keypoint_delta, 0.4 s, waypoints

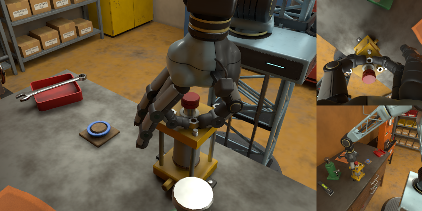R 63 340 410, -6 100 -1, -99 -6 -12, 11, tips 0 -18 157, 30 94 176, 0 16 159, -30 95 176. Base. Camera 1398, 0 58 81, 100 0 0

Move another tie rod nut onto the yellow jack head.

R500502500504499501495499500t500499500i500500500m500500499r500499500 B500500500
